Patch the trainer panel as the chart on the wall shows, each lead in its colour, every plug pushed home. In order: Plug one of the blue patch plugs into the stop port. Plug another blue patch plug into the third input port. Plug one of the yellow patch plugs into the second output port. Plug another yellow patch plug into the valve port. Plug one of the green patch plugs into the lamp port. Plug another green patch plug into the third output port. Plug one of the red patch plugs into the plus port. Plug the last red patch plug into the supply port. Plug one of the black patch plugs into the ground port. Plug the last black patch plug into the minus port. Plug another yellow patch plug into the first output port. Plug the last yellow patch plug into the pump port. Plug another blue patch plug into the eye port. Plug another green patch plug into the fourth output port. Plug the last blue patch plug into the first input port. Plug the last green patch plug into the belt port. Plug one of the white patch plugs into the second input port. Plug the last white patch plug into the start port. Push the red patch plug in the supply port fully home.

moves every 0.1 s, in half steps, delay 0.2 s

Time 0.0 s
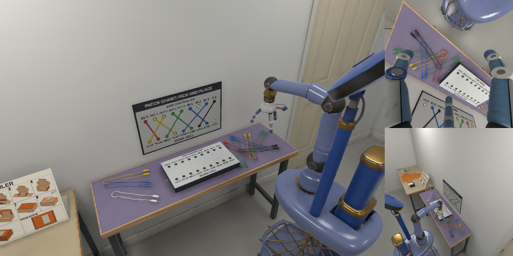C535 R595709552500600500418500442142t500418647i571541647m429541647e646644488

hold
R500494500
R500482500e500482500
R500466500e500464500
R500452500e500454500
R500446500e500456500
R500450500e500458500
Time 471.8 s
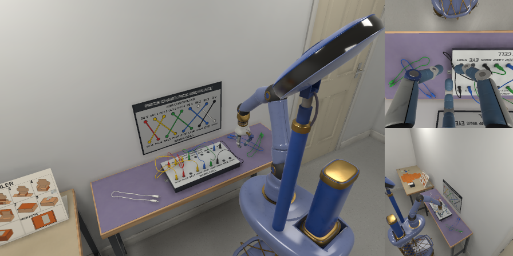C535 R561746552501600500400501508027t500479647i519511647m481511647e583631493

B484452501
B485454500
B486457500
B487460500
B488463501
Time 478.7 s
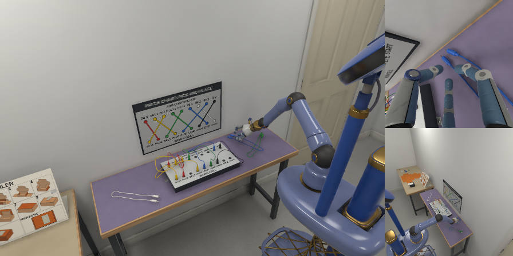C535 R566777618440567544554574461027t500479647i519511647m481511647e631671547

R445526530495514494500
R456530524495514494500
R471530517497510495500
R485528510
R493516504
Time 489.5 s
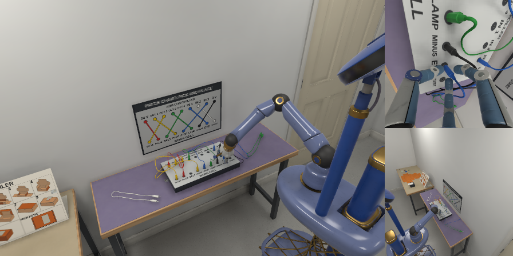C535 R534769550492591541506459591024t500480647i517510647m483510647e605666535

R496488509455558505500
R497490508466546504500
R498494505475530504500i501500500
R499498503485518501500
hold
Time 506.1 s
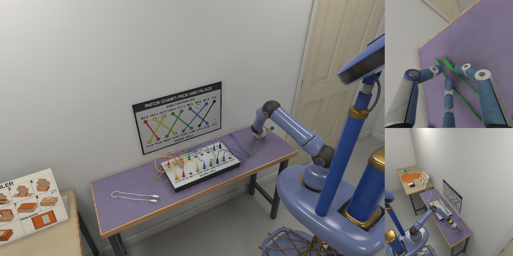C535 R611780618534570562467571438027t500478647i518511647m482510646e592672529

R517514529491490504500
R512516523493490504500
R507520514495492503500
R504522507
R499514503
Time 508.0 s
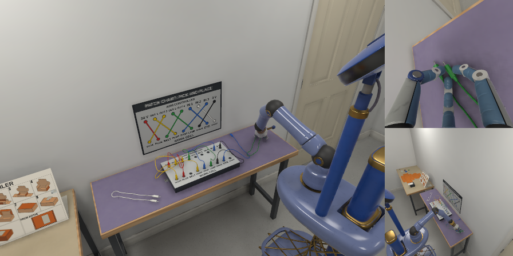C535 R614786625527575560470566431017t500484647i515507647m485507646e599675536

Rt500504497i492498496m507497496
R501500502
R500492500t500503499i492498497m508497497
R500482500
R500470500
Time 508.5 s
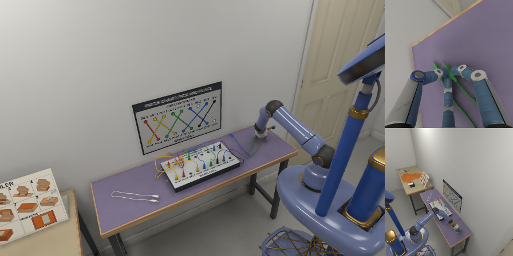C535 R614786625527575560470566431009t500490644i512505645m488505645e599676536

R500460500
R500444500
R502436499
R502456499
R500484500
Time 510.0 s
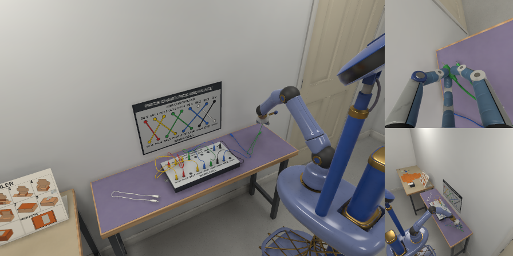C535 R614753625527575560470566431007t500491644i512505646m488505646e614652529

hold
hold
hold
B502508500
B506521499
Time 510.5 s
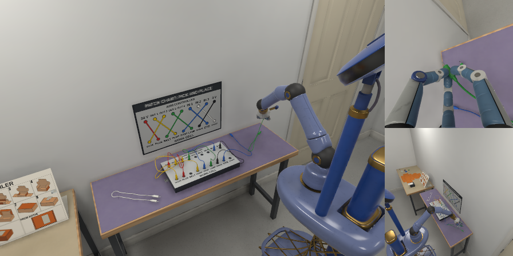C535 R614745625527575560470566431007t500491644i512505646m489505646e618648527

Ri491499497 B510535499
B512546499
B514553498
Ri491499496 B515556498
B514552499
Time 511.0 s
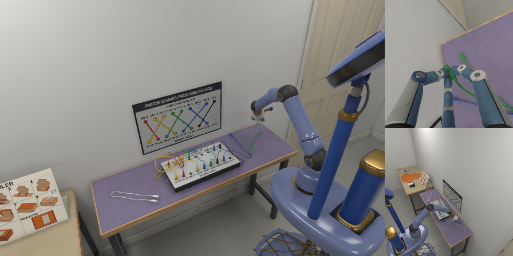C535 R601746620527575560470566431007t500491644i512505646m489505646e605648522

B512545499
B509533499
B505519499
hold
hold
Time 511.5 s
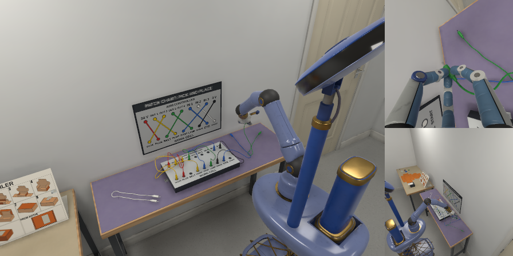C535 R578745612527575560469566431007t500491644i512505646m488504646e581648514

hold
hold
hold
hold
R475500486504510513500
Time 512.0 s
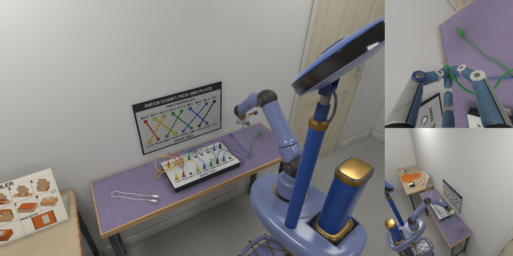C535 R577746612527575560469566431007t500491644i512505646m488504646e580648513

R450498471508520525500
R432496462511528535500
R427496461512532541500
R423496458512534546500
R421494454510536547500
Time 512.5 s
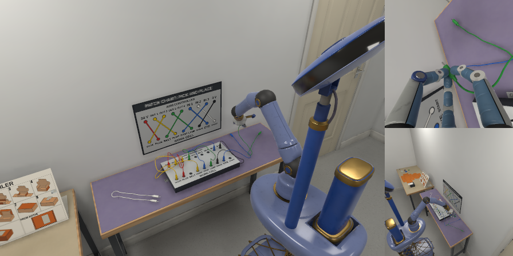C535 R568745607523576561451563440007t500491644i512505646m488504646e576646510

R420494453510536547500
R419494455507536546500i491500496
R419494455505534547500
R422494456505534545500
R422496456505534545500
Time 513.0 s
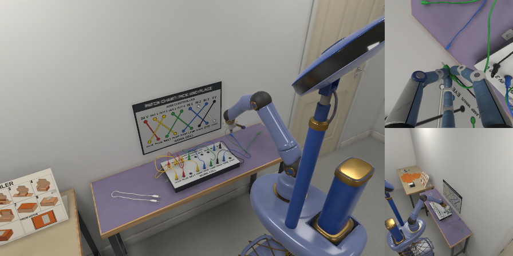C535 R549744596512577562417542464007t500491644i512505646m488504646e568643500

R420496457503536546500
R425496457501534547500
R428498458501532547500
R428500460500534545500i491499496
R427500461498534546500
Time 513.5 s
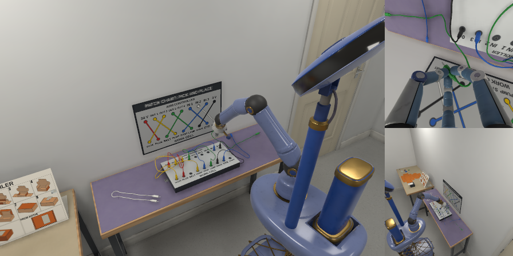C535 R526743583499577563400500498007t500491644i512505646m488504646e561643491

R432502462496534547500
R435504463496534547500m508499496
R437508464496534547500
R437514464495532547500
R444520468493532548500m508499497
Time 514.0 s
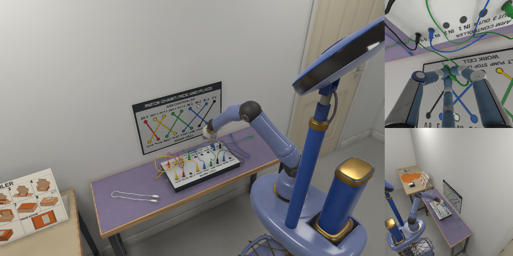C535 R508743573487576564413460529007t500491644i512505646m488504646e552645481

R450526471492532547500
R456536475491532545500t501500500
R462548479491530545500
R472562485491522536500
R484568490495516525500t500501500i493498497m507498497
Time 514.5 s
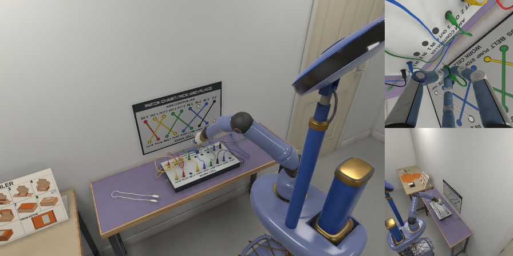C535 R494748566476572565445435552007t500491644i512505646m488505646e541653471

R493558495497508513500
R496540497
R500520500
hold
hold
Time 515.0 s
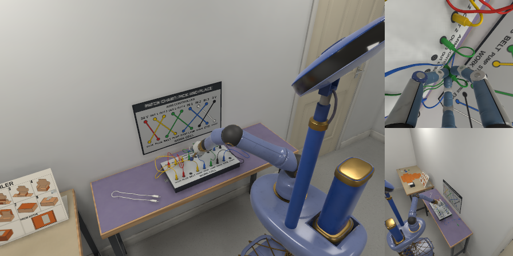C535 R488764562470570565471428563007t500491644i512505646m488505646e532665467

hold
hold
hold
hold
R499500498
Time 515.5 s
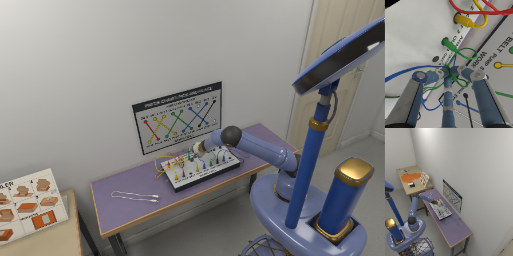C535 R489765563470570565470428563007t500491644i512505646m488505646e532666467

hold
hold
hold
R502508499505500493500
R504518496510500484500
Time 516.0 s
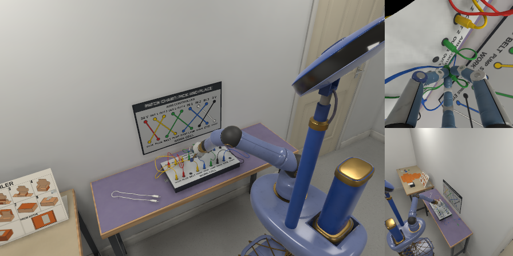C535 R488765562470570565470428563007t500491644i512505646m488505646e532666467

R502516495
R501510497504500496500i492498497m508498497
hold
hold
Rt500501499
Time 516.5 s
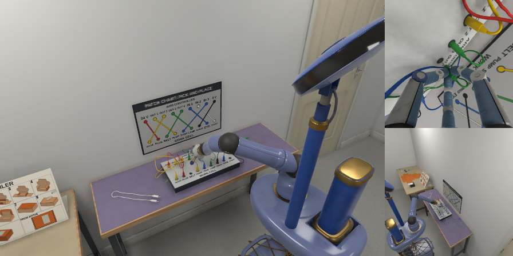C535 R489768562475568568465428559007t500491644i512505646m488504646e528672462

hold
hold
Rt500501500
R503500501
R503504501
R500506500
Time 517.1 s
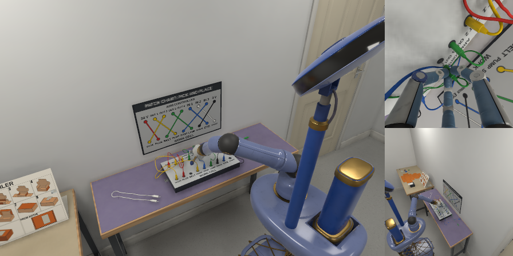C535 R489768562475568569465428559006t500492644i512504646m488504646e528672462

R500508500
R500508500
R500506500
R500504500
R500504500
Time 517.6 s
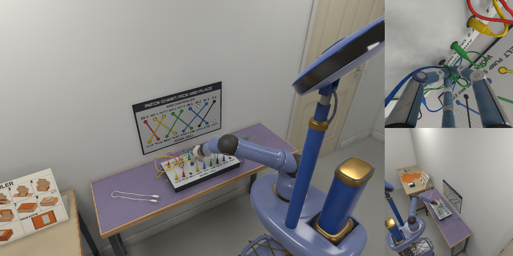C535 R489770562475568569465428559006t500492644i512504646m488504646e528674462

hold
hold
Ri492497496
hold
hold
R500502500t500503498i489496494m511496494
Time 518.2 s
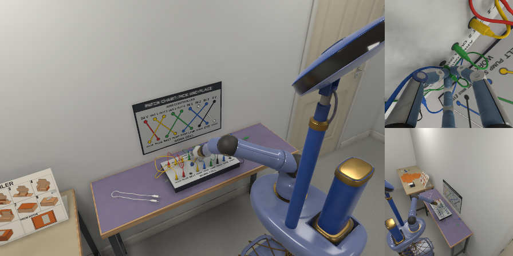C535 R489771562475568569465427559006t500492644i512505646m488504646e527674462

R500506500t500504498i488495494m512495494
R500508500
R501508502
R501506502
hold
Rt500501500i490497495m510497495
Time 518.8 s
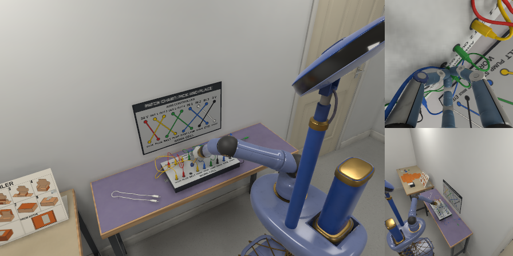C535 R489772562475568569465427559002t500494643i510504645m490503645e527675462

R500502500
Rt500491503i502504501m498505501
Rt500486503i508508501m492509501
Ri509509502m491510502
Ri508506501m491508501
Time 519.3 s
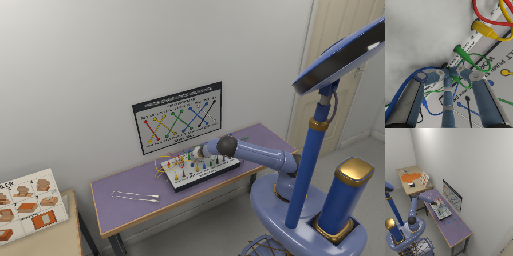C535 R489772562475568569465428559006t500490645i510505646m489504645e527676462

R500498500498502501500i503501500m497502500
R499496503484522504500i500499500m501498500
R496492506463546507500i499498500
R495484512447564511500
R493478513439572513500i499499500
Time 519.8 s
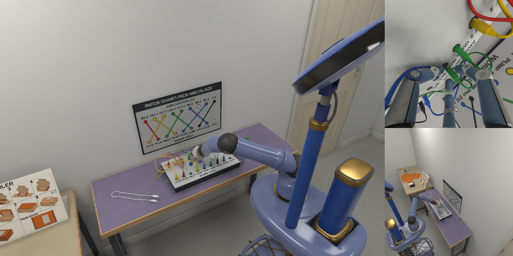C535 R489772562481573566473432568026t500480646i518511647m482511647e528673465

R492478511436574514500
R493482508437572513500
R496486509444564513500
R497488508452556511500
R499492507463542507500
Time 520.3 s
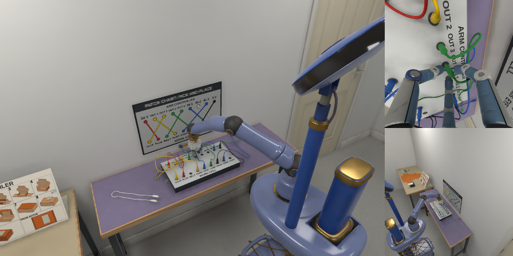C535 R488768563502597525532476592024t500480647i517510647m483510647e538670494

R499496503474528506500
R501498502487514504500
R500498500495506503500
R500500500
hold
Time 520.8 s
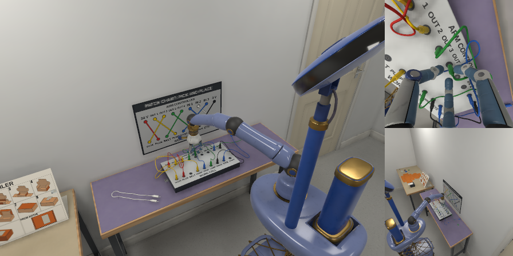C535 R488766564500600501557500582024t500480647i517510647m483510647e542680507

hold
hold
hold
R502498508
R504496513
hold
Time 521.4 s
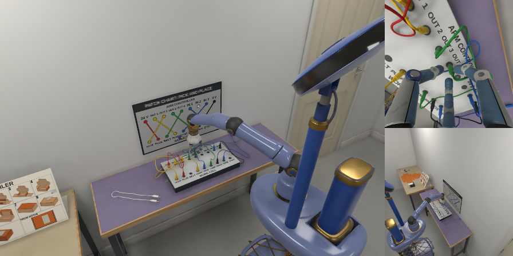C535 R487766564500600500558500582024t500480647i517510647m483510647e542681507

R502498504
hold
hold
hold
Rt500505500i495498500m505497500
R500498500
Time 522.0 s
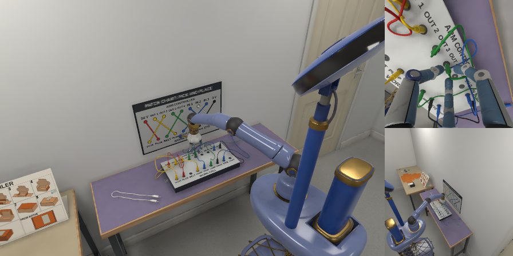C535 R488766566500600500558500582024t500480647i517510647m483510647e542682509

Rt500505500i495497500m505497500
Rt500505500i495497500m505497500
Rt500505500i495497500m505497500
Rt500505500i495497500m505497500
R500502500i495497499m501499499
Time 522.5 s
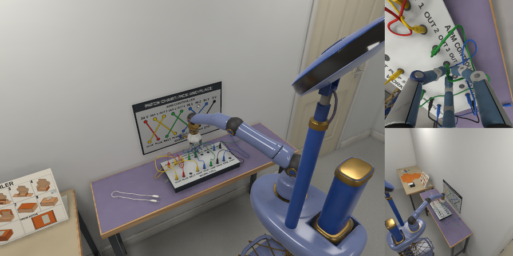C535 R488766566500600500558500582010t500487647i511507647m489506647e542682509

Rt500499500i495497500
R503506496i495497500
R503510492t500504498i496498497m506496497
R501512493t500508497i494496495m510494496
R500516496
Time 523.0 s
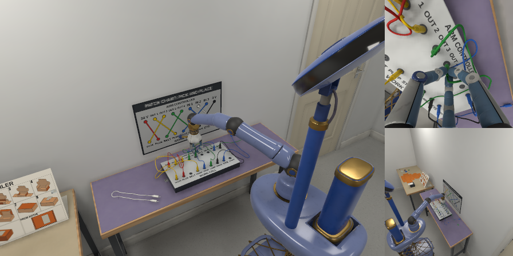C535 R488766565500600500558500582005t500488647i505503648m489506647e542682509

R501520497
R502524499
R500524500
hold
R502514499499500498500
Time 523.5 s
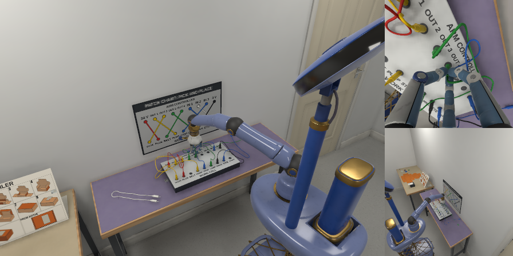C535 R488769565499600500558500582002t500489647i506503646m492506647e542681508

hold
hold
R501510497i494497497m507494496
R501506497t500503498i498500498m503497497
R502504499t500495499i506504500m495501499
R502502499t500490500i511507501m490504500
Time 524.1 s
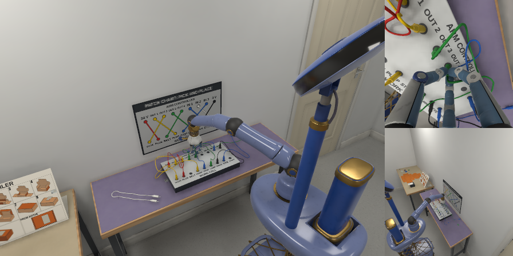C535 R488769565500600500558500582003t500489647i506503646m492506647e542682508

R502498499t500489500i512508501m489504500
R500490500m492504501
R500478500t500497500i504502500
R500468500m499500500
R500454500t500501500
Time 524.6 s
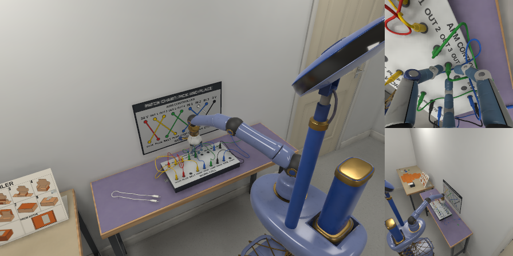C535 R488768564500600500558500582027t500478646i518511646m482511646e542682508

R500442500
R500434500
R501434497
R504442494
R505454488
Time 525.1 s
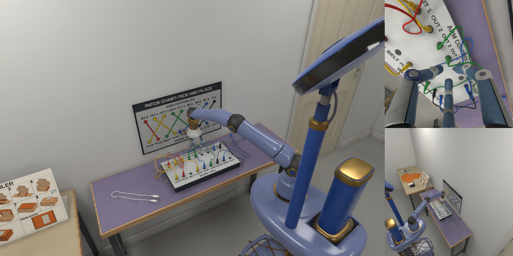C535 R488754564500600500558500582027t500479646i519510646m481510646e543676507

R504472491
hold
hold
hold
hold
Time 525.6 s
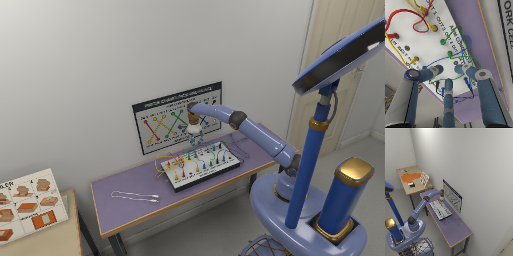C535 R489746563500600500558500582027t500479646i519510646m481510646e545671505

B503492500
B507479500
B509471500
B508475500
R498498496 B505487500
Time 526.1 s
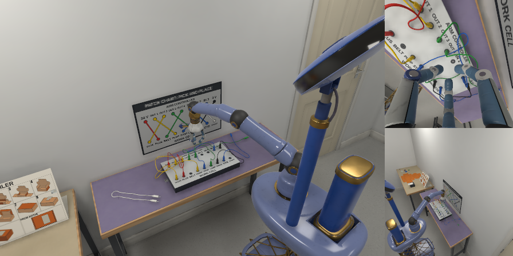C535 R492746567500600500558500582027t500479646i519510646m481510646e547671508

hold
hold
hold
hold
hold
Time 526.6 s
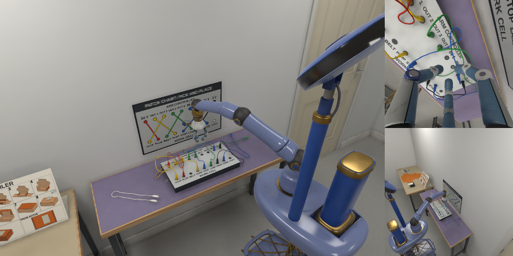C535 R496746572500600500558500582027t500479646i519510646m481510646e551671514

hold
R516504510504480500500
R530508521508460498500
R538508523510448497500
R537506524512444496500
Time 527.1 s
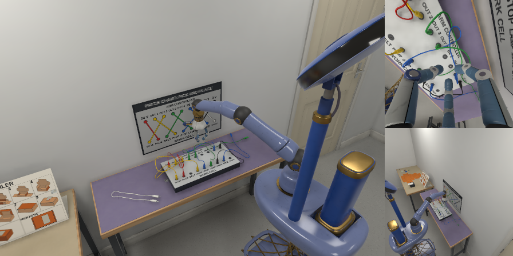C535 R498747573500600502550498587027t500479646i519510646m481510646e552670514

R538504523513440496500
R539504525513440494500
R538502523512442492500
R538502523513442491500
R541502524513442489500
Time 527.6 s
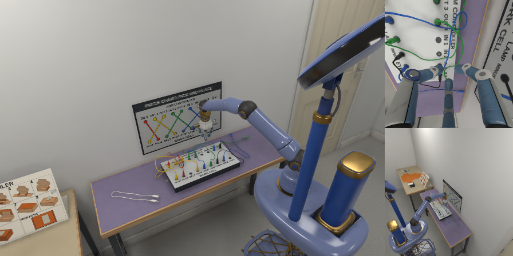C535 R508748580500599513499487599027t500479646i519510646m481510646e558662513

R541502524513442489500
R539502525512442487500
R540500522513442485500
R540500522513444485500
R541500524513444482500
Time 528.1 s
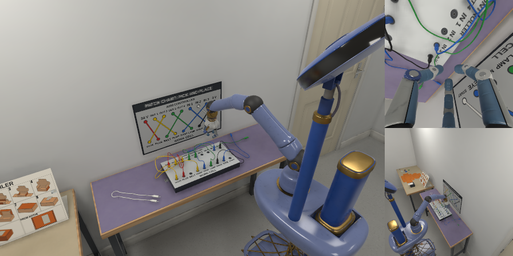C535 R518749587500597524447479583027t500479646i519510646m481510646e564655514

R541500524513444480500
R541502524513444480500
R538502523513444480500
R538502521512446479500
R538500521512446476500
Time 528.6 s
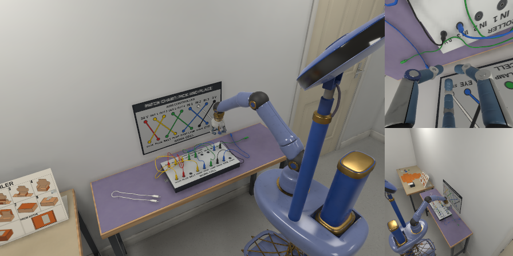C535 R529749593500594535411484543027t500479646i519510646m481510646e570650514

R538502523513446473500
R538504523513446473500
R537504524513446473500
R536504522512448471500
R535506521512450470500
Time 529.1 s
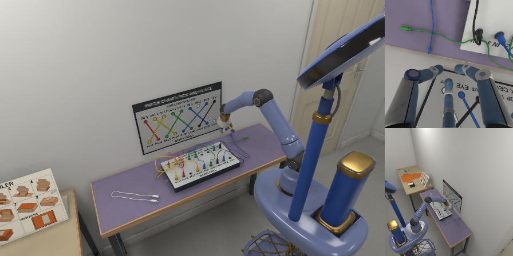C535 R539750600500589546400503493027t500479646i519510646m481510646e576648516

R532508520513450469500
R532508520513452469500
R530510521512452467500
R529514521512452467500
R529518521512454465500
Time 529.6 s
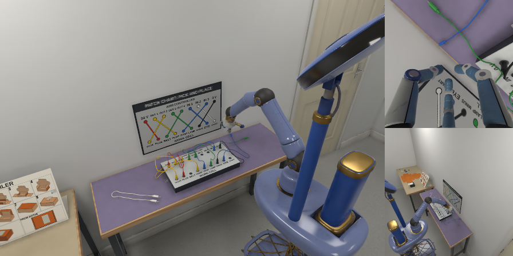C535 R547752606500583556419532452027t500479646i519510646m481510646e577647516

R528520520513454464500
R525526519513454464500
R522534518512456462500
R521546519512458461500e357604451
R513552522513458460500e352640446
